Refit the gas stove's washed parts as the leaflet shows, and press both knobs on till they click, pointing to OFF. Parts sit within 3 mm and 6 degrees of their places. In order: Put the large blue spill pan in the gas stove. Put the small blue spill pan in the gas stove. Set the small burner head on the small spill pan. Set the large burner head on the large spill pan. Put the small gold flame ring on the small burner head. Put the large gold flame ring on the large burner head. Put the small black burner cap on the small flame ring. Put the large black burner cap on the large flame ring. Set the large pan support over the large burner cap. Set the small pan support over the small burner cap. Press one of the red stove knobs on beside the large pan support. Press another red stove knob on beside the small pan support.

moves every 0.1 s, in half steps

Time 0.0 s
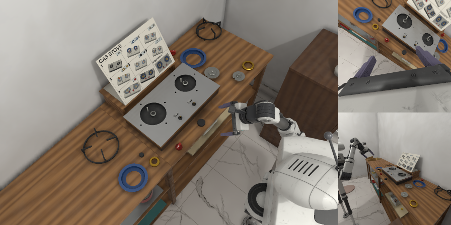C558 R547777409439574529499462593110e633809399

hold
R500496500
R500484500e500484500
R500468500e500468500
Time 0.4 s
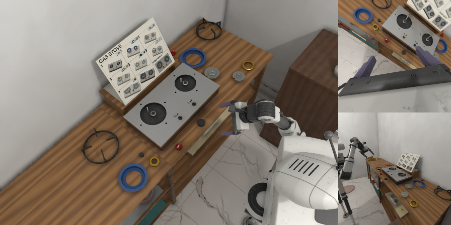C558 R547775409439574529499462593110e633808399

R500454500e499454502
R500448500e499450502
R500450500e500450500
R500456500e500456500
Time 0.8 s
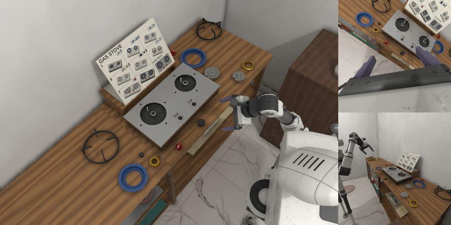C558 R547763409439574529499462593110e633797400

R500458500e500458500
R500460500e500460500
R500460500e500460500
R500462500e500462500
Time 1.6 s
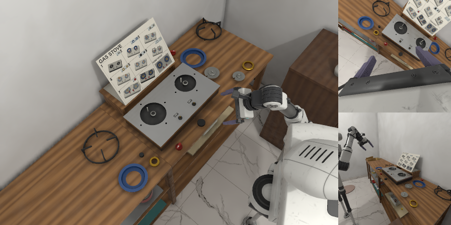C558 R547752410439574529499462593110e633785399

hold
hold
hold
B501498497
B502493490
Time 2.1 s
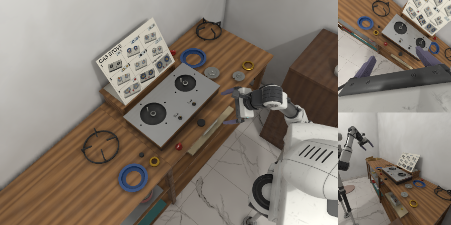C558 R548752410439574530499462593110e633784400

B503486482
B504479474
B505474467
B506469460
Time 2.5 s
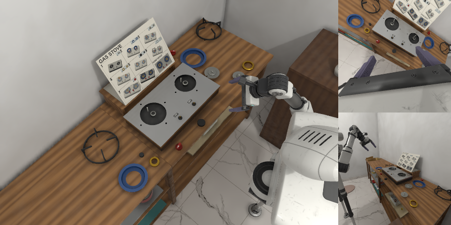C558 R556752424442574534506462592110e641784408

B506465455
B507462451
B507460448
B507458446
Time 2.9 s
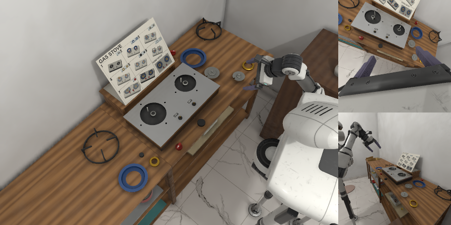C558 R580752455448574543521462590110e658784423

B507458446
B507459447
B507461449
B507464453
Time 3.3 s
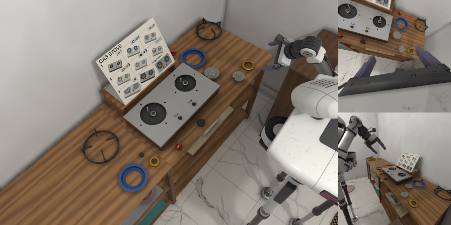C558 R607752480455574550535462586110e679784436

B506468458
B505472464
B504477470
B504483477
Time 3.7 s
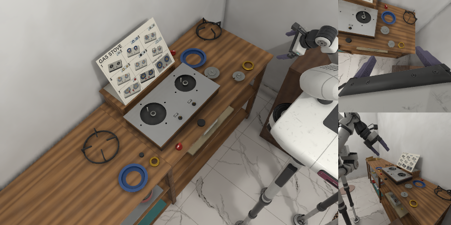C558 R627752494461574555543463582110e695784444

B503489485
hold
hold
hold
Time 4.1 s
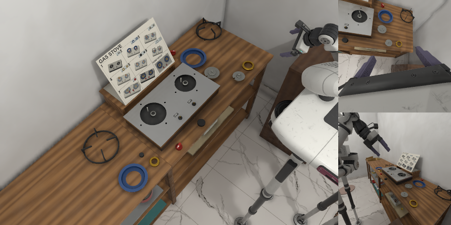C558 R629752496462574555545462581110e699784445

hold
hold
hold
hold
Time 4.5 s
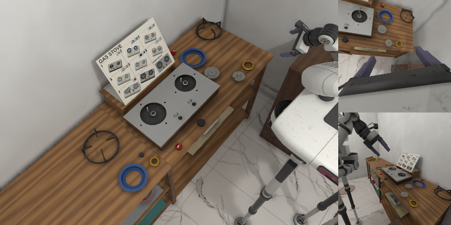C558 R630752496462574555545462581110e699784445

R495496503504494495472e501494498
R490496510506488489500e503482493
R480500518511476480500e504472488
R470508524517464473500e504468485
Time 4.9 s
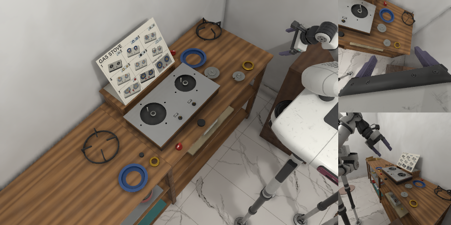C558 R626752499462575555529453583097e699781444

R462520531522454464500e505468484
R458528536524448461500e494480508
R457534537526446459500e482500535
R454538537526446459500e479514545
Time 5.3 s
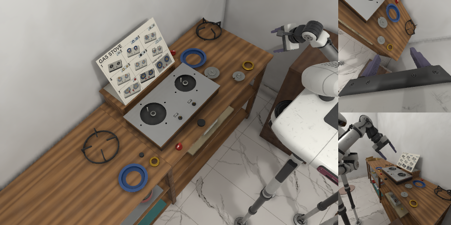C558 R619757506464576555488438578082e698777446

R454540537526446459500e476514545
R455540536524446458500e476510542
R455540536524446458500e477514541
R456540539523444459500e477512538
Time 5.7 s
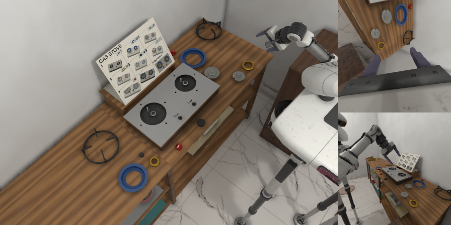C558 R609766514466577554441438551082e693780455

R456542539523444459500e477510535
R457544537523444459500e475510534
R455542536523444459500e478508531
R455542536523444459500
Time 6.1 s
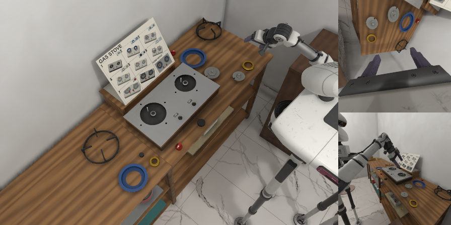C558 R598776523468578553409459504082e687781463

R455542536523444459500
R457544537522444461500
R457544537522444461500
R455546536522444461500
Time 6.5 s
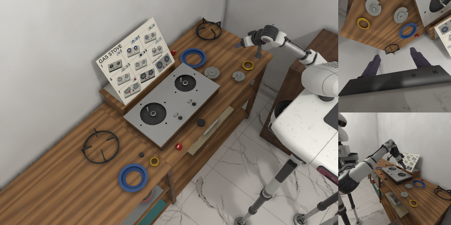C558 R588786531469579552409491460082e681783470

R455546536522444461500
R455546536522444461500
R457544537520442460500
R455546536520442460500
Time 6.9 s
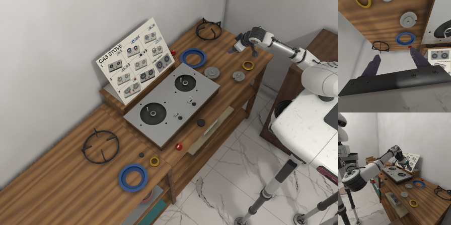C558 R580795538471580552431520430082e674784476

R455546536519442461500
R457546537519442461500e464492525
R457546537519442461500e467486522
R455548536519442461500
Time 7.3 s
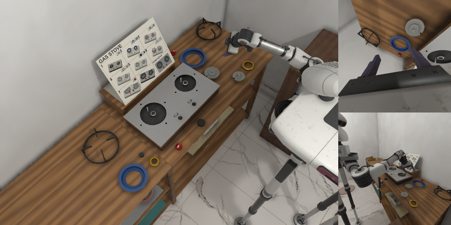C558 R569806548473582551482547414082e666782481

R455548536519442461500
R457548537517442463500
R458548536517442463500
R455548536517442463500e454496522
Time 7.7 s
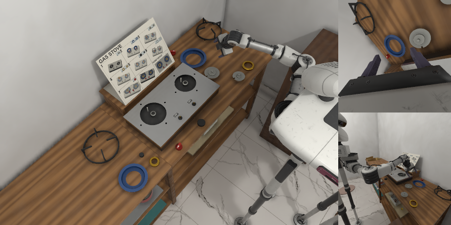C558 R560817556475583550533556424082e657782487

R455550536517440463500e452494521
R457550537517440463500e451496519
R458550536516440461500
R455550536515442463500
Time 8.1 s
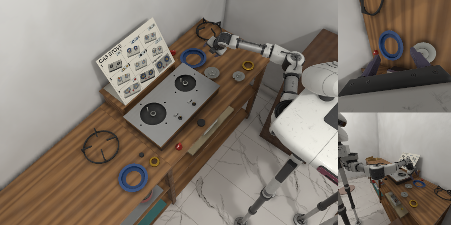C558 R550827564477584549576547456082e645781491

R455552536515442463500
R455554536515440463500
R458554536515440463500e439512512
R458552536515440466500
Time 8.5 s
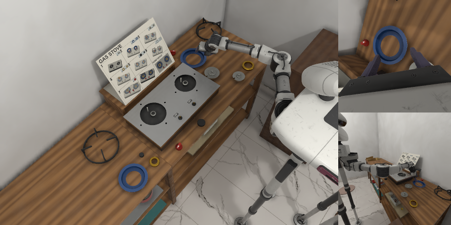C558 R541839572479585549597525499082e632784495

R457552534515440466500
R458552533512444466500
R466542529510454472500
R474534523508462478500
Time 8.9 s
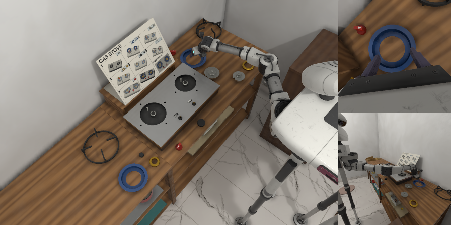C558 R533848578480586548594503534082e617788496

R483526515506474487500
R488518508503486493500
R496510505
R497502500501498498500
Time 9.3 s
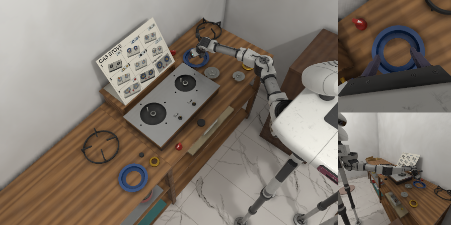C558 R531852580480586547589495546082e612791496

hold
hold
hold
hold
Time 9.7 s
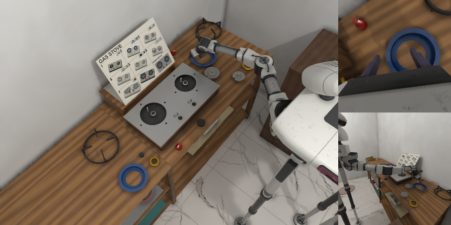C558 R531852580480586548588494546082e612791496

hold
R513496503
R528492507e526486500
R545492514
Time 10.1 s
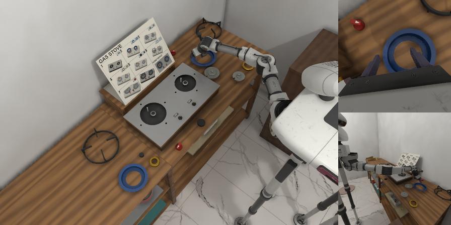C558 R534851581480585548588494546082e614789496

R557496515499500502500
R547502512
R529506508
R512504504
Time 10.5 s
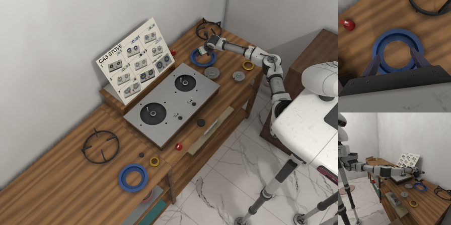C558 R543851584480586547588495547082e622790496

R504502501
hold
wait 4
R502508504
R504520508
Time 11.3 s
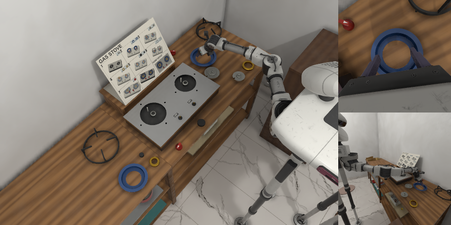C558 R543852584480586547588495546082e622790496

R506530512
R506536512501502498500
R504536511
R501534506
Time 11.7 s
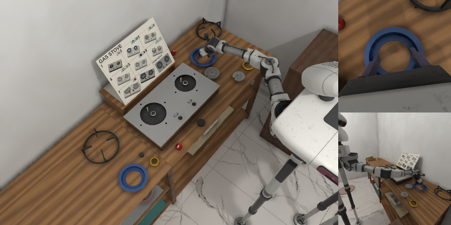C558 R545859587481586548589494546082e620794496

R502526504
R502518501
hold
hold
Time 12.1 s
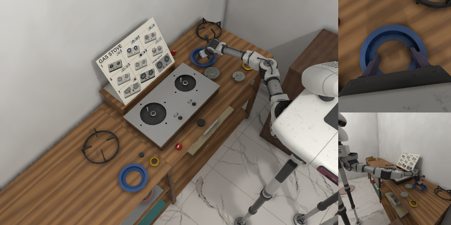C558 R545862587480585548589495545082e619797495

R501508498498500499522
hold
hold
hold
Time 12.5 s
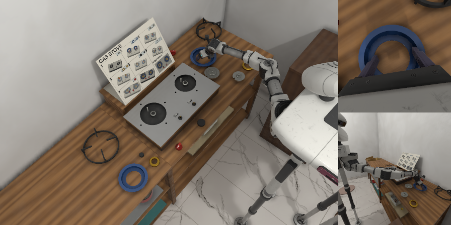C558 R546862588480585548589495545099e619797496

R494510498
R494510498
hold
R494508498
R494496495
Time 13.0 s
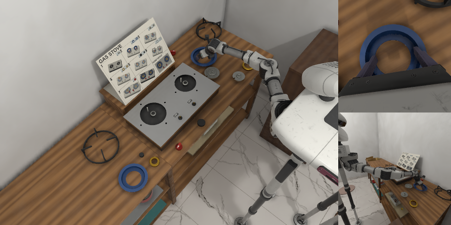C558 R546862587480586548589495545100e619797495

R492478491501498498500e506478502
R487450474501496498500e519460502
R481428451500492500500e532454502
R470416432500490500500e536448501
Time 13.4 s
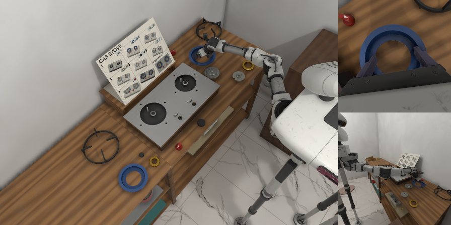C558 R542853581479585548587494548100e623790496

R465410423500488500500e534442497
R462406417500488500500e524442496
R461410414497486500500e518444494
R455418409497486500500e511450493
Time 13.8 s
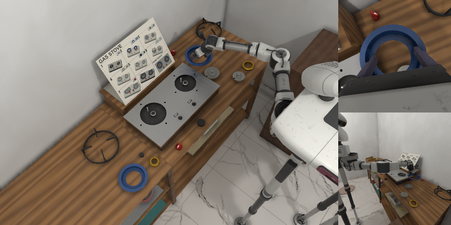C558 R534834564475585546583494556100e629778495

R449432401500484500500e502456494
R442456394500482500500e494464495
R438474390499482502500
R433488386497482500500
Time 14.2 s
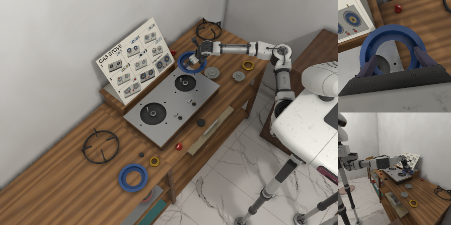C558 R521824539469585541574495567100e628770494

R430496386500482500500e463488501
R430500389500482500500e458492502
R429504391500480500500e448496501
R425506393499480502500e440500500
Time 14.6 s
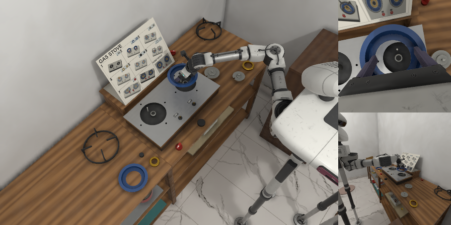C558 R505825515463585537564494577100e619769494

R424508394500482500500e434502498
R422510396500482500500e427502495
R421512397500482500500e422504491
R418512397499482502500e416506486
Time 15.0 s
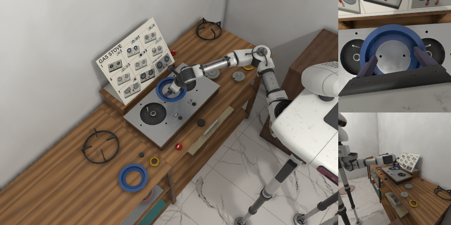C558 R488827492459585532553494585100e603769493

R417516402497482500500e414510482
R418518407500482500500e412516478
R421520413500482500500e418516474
R433522424500486500500
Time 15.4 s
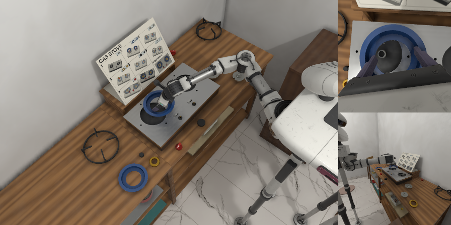C558 R472831475456586526543495590100e584772488

R449522443500490500500
R470522468499494502500
R486518486499496502500
R497510495
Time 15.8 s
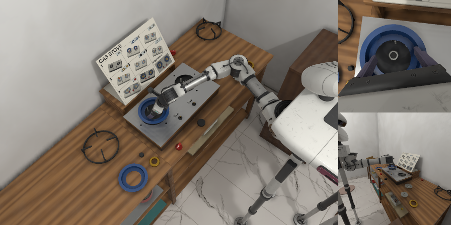C558 R464836466454586523538495592100e576776485

hold
hold
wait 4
R499500502
R496502505502500501500
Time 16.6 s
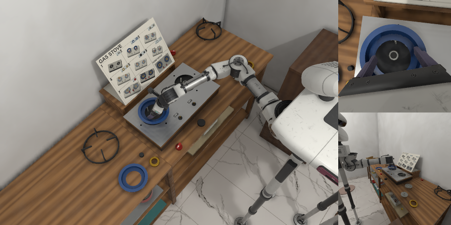C558 R464836466454586523538495592100e576776485

R493504505
R493506505
R496510505502500501500
R497514503
